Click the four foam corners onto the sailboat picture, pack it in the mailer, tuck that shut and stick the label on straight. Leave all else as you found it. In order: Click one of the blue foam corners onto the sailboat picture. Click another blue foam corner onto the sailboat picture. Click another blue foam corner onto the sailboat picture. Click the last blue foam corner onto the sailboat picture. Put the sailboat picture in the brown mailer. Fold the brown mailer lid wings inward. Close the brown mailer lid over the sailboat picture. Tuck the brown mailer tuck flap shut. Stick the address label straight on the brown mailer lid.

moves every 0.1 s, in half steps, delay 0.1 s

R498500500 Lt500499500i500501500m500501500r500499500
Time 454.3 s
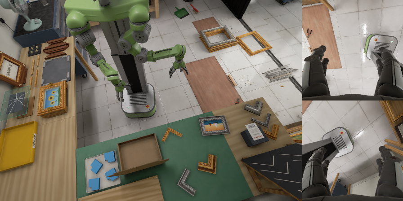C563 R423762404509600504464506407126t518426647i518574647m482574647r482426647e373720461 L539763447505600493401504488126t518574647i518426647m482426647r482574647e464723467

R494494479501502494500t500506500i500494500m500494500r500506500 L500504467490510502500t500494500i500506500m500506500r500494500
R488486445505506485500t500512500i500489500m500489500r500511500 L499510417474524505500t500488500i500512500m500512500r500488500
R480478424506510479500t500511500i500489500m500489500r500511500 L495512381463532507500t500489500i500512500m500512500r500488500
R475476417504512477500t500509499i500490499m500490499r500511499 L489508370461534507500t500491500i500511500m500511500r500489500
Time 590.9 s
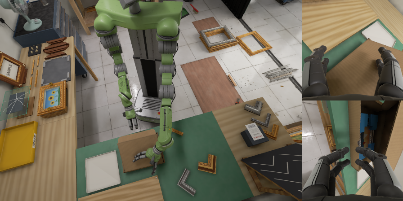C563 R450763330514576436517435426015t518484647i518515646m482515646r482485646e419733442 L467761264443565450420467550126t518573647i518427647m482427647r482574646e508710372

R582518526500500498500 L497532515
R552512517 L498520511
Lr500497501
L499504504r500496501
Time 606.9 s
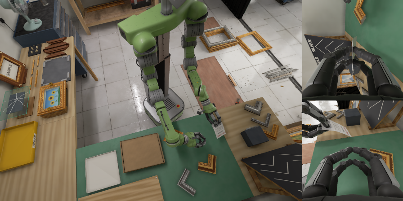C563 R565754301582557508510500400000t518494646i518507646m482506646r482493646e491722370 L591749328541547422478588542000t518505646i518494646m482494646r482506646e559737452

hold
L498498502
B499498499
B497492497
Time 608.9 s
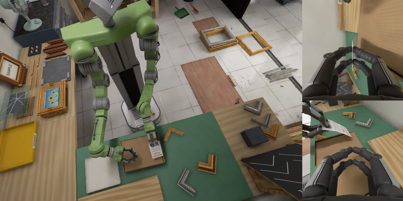C563 R448754276581557489486500401000t518494646i518507646m482506646r482493646e393722360 L480749295522547415489588546000t518505646i518494646m482494646r482506646e478737424

B489469487
B492477490
B495486494
hold
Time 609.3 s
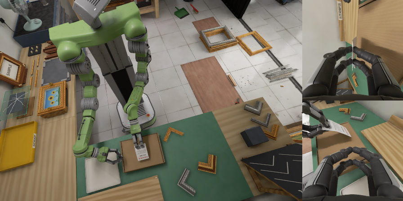C563 R426754274581557485482500402000t518494646i518507646m482506646r482493646e375722361 L459749293519547414491588546000t518505646i518494646m482494646r482506646e462737421

Rt500502499
hold
Ri500497499
hold
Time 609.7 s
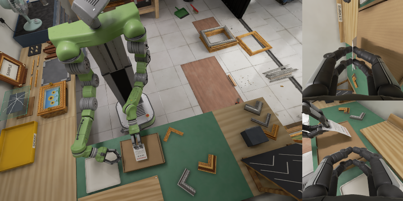C563 R425754274580557485482500402000t518494646i518507646m482506646r482493646e373722361 L458750292518547414490588546000t518505646i518494646m482494646r482506646e460737421

hold
R524504500500494498500 L503516495502502500500
R552510495500488498500 L510532488504504501500
R566514494500486500500 L512540490506504501500
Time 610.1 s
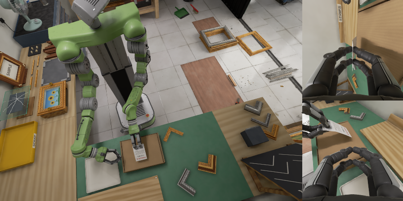C563 R426754274581557486483500401000t518494646i518507646m482506646r482493646e373722360 L457751292518547414491588547000t518505646i518494646m482494646r482506646e460737420

R566514494500488500500 L510538498506502501500
R563514499500490498500 L504532509504502501500
R559514502498490498500 L497526519504500501500
R560516505 L495524519504500501500
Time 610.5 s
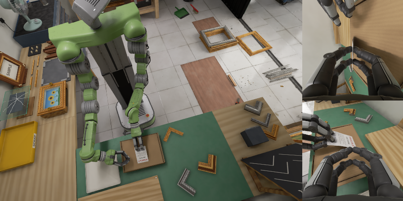C563 R440758273583556494493501400000t518494646i518507646m482506646r482493646e378720353 L459759291516551416491586551000t518505646i518494646m482494646r482506646e461738420

R560518507498496500500 L497522517504500501500
R559520510 L499522514506500501500
R555520510500498500500 L498520513506500501500
R534520510 L499512508
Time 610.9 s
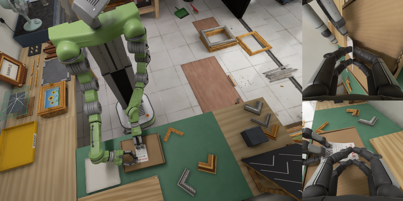C563 R453762274583556497497500400000t518494646i518507646m482506646r482493646e384720351 L458764294515555418491584554000t518505646i518494646m482494646r482506646e461738422

R511516506
R500516502
R498514502
hold
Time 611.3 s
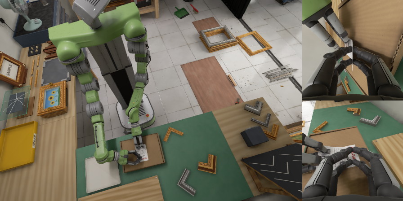C563 R458766275583556498497500400000t518494646i518507646m482506646r482493646e386721350 L458766295515556418490583555000t518505646i518494646m482494646r482506646e461739422

R499508504i500496498
hold
hold
L502500498511500504500t500496498i500507497m500507497r500495498
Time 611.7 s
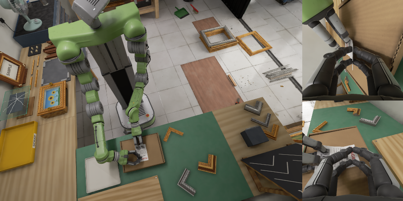C563 R458766274583555498497500400000t518494646i518507646m482505645r482493646e386721350 L458766295515556418490583555000t518505646i518494646m482494646r482506646e461738422

L503502491523500506500t500501500i500501500m500501500r500499500
L502500489527500505500i500499500m500499500r500501500
L501498492527500505500t500502500i500498500m500498500r500502500
L500494500527500505500t500502500i500498500m500498500r500503500
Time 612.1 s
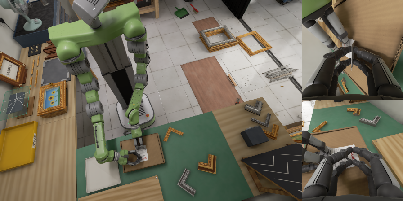C563 R458766275583555497497499400000t518494646i518507646m482505645r482493645e386721350 L458767294514566426488575565000t518506646i518493647m482493647r482506646e461735416

L499494508525500504500t500503500i500497499m500497499r500504500
R497508509 L500492522517500503500t500509500i500492500m500492500r500510500
R497508517 L499490537511500502500t500516499i500487500m500487500r500516500
R494508523 L498482547500500500500t500519498i500486500m500485500r500520499
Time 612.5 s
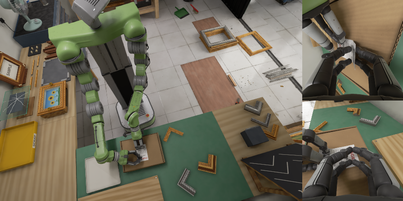C563 R457766275583555498497500400000t518494646i518507646m482505645r482491646e386721350 L458767295512578439486562577007t518512647i518489646m482490646r482513647e460731409

R495508527 L498476547492500499500t500515498r500518499
L500482533t500509498r500512498
R499510508 Lt500504499i500502500m500502500r500503499
Lt500490499i500515496m500515496r500484497
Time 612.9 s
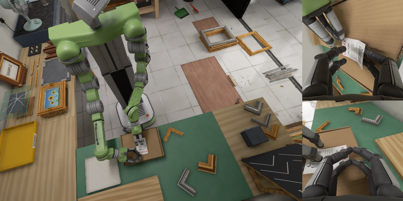C563 R457766278583556497497500400000t518494646i518507646m482505645r482492645e385723354 L458763303511577437486564575040t518532645i518476646m482476646r482532646e461732417

L500502498500500500500t500478496i500528489m500528489r500468492
L500500500t500470490i500536480m500536480r500459483
R498506502 L500500502502500500500t500481494i500522489m500522489r500476491
R500496500 L500504500513500502500t500494500i500506500m500510498r500491499
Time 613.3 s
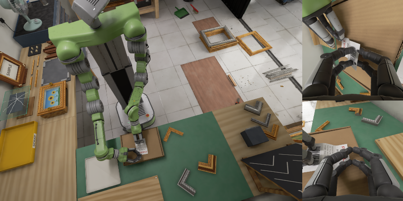C563 R457766278583556497497500400000t518494646i518507646m482505645r482492645e385723354 L458763303512577437486564575000t518513641i518500637m482497639r482510640e461732417

R503484493 L500508498525500506500t500500502i500500503m500503501r500500503
R510480488499496494500i500497499 L501508496538500507500t500503502i500496503m500499502r500503503
R516488489500490490500 L502510498548500508500t500505502i500494503m500496502r500506503
R513502494500490490500 L502508498550500509500t500506502i500492503m500494502r500507503
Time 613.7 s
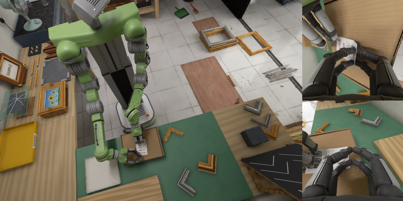C563 R458764277584555499498500400000t518494646i518507646m482505645r482492646e386721352 L458766303509587451484550585000t518513644i518500640m482497641r482510643e461728409

R504512497499494492500 L502510498550500509500i500491504m500492503r500507502
R498518502499496496500 L500512498550500509500t500504501i500492503m500493503r500505501
R498516502 L500512498546500510500i500494503m500494503r500504501
R501510504 L500512500540500507500t500502501i500496502r500504501
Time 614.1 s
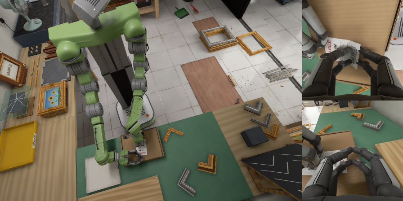C563 R459766276587550503504500400000t518494646i518507646m482505645r482492646e386720347 L458768303503599486482514597014t518520646i518490644m482490644r482517646e461714389

Re502500498 L500514502534500506500i500497501m500497501e503456428
L499514504521500504500
Li500498501m500497502
Li500498501
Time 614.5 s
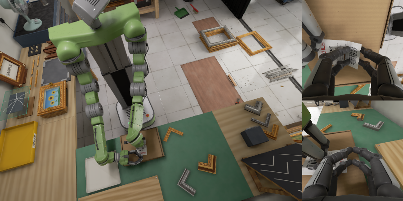C563 R459766276587549503504499400000t518494646i518507646m482505645r482492646e386720347 L458769303499600509483491598020t518523647i518486646m482487644r482519646e462704374

Lr500502500
L498512511t500500499m500497502
L496510523
L493510540
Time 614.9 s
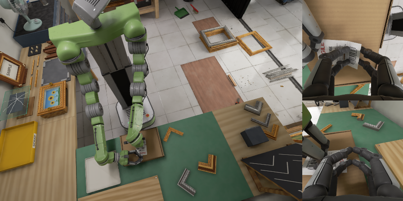C563 R459766276587549503504499400000t518494646i518507646m482505645r482492646e386719347 L458769303499600509482491598021t518522647i518485646m482486644r482519646e462704374

L492510548
Rr500507498 L494510546
R501512504 L496510533m500502500
Rm500498500 Li500493500m500494500r500502500
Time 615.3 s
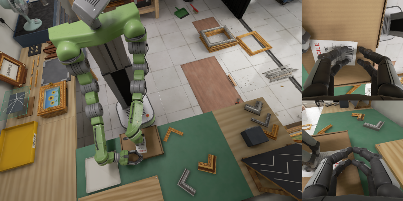C563 R459766276587549504504500400000t518494646i518507646m482504645r482490646e386719347 L457769311499600509482490598023t518522646i518483646m482483646r482521646e461707382

Li500491500
Lt500500501i500490500
Li500491501m500494501
Ri500496498r500506498 L502504500
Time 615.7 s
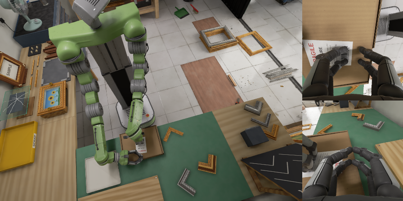C563 R459766276587549504504500400000t518494646i518507646m482504645r482491646e386719347 L456770312498599510482490598027t518523646i518479645m482480645r482522646e461707383

Li500494502m500495502
L502506502502498500500m500495502
L500508502506498501500
Rm500497499 L500510502511500502500i500495502m500495502
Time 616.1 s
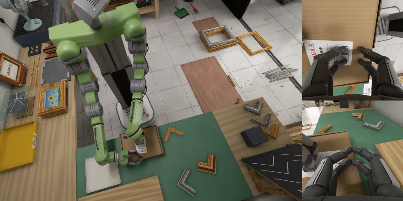C563 R459766276587549503504499400000t518494646i518507646m482504645r482491646e386719347 L456769312498599510482489598030t518523647i518477646m482478646r482523646e461707382

Re500500500 L501512504511500502500e501500482
Rr500507499 L497514505m500495502e500510488
L492516503504500501500m500495502
L488516502i500496502
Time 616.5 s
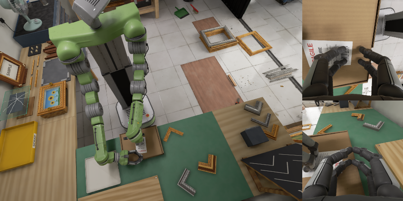C563 R459766276587549503504499400000t518494646i518507646m482504645r482491646e386719347 L456769312497599515482484597031t518523647i518476646m482478646r482523646e461706379

Rr500506498 L484516501
L486516501m500494502
L486516502i500496503
Rm500497499 L488516502i500495503
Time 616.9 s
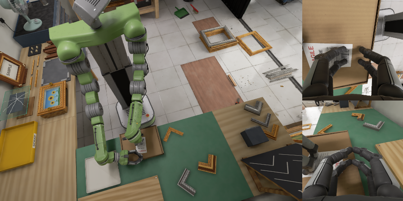C563 R459766276587550503504500400000t518494646i518507646m482504646r482492646e386719346 L454769311497599516482484597030t518523647i518477646m482478646r482523646e461705378

Lm500493502
hold
hold
R494496499 L510516508m500493502e505514503
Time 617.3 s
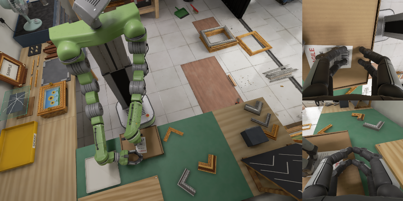C563 R459766276587549503504500400000t518494646i518507646m482504646r482492646e386719346 L453769311497599515482484597028t518523647i518478646m482478646r482523646e460705378

R482484499i500497499 L521514515i500493502e510518508
R465480508500502502500r500505498e482510524 L521514515m500492502
R451486523499504504500 Li500492502m500492503
R443492533499506504500
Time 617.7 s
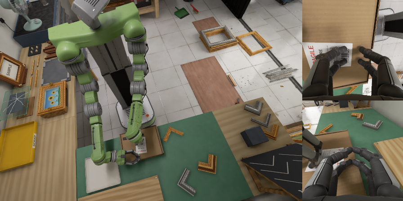C563 R453764276586551503503500400000t518494646i518507646m482505646r482492646e384720349 L455769311496599516483484597029t518523647i518478647m482478646r482523646e461707379

R442494529501504504500
R432504508m500497499 L507516503
R429512488500500502500 L508516497
R455520488 L508516486m500494502
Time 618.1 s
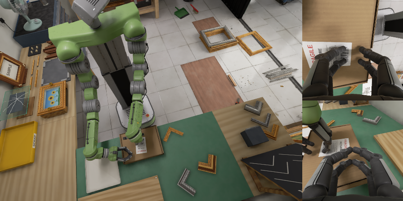C563 R439763280585553500500500400000t518494646i518507646m482505646r482492646e378723356 L456769312497599516483484597030t518523647i518476647m482477647r482523646e461707379

R485522495m500497498 L508516478i500494502
R502516500r500504498 L510514468
L511514457500500500500i500490503m500488503
L510514452494500499500i500488503m500487503
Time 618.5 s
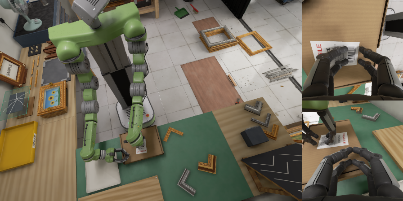C563 R435766279585553500500500400000t518494646i518507646m482505646r482492646e376724355 L457769306497599516482483597026t518523647i518481646m482482646r482523646e462704374

R502506502m500497499 L507516450487500496500i500487503m500486503
L507516450485500495500i500486503m500485503
L508518454485500497500i500485503m500484503
L505518471i500485503m500484503
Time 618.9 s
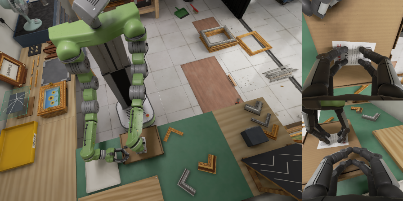C563 R435766279585553500500500400000t518494646i518507646m482505645r482492646e376724355 L458769295499600508482492598026t518523647i518481646m482480646r482523646e462701367

L504518489496500499500i500485503m500484503
Li500485503
hold
R502502502m500498499r500503499 L501514504t500503500i500483503m500483503r500503500
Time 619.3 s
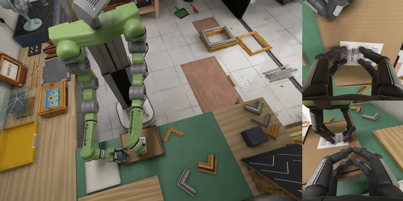C563 R435766279585553500500499400000t518494646i518507646m482505646r482492646e376724355 L459769292500600504482496598029t518523647i518478646m482477646r482523646e462701366

R500486502t500495500i500504500m500506500r500496500 L503492506496500499500t500508500i500476502m500477502r500509500
R496466503500502500500t500481501i500518501m500520502r500482501 L510468510489500498500t500510500i500474501m500475501r500510500
R483452507500508500500t500473501i500527501m500528502r500474501 L529448523481500495500i500486499m500487499
R468448514500514500500t500477500i500524501m500524501 L548438542474500492500i500506499m500506499e516554578
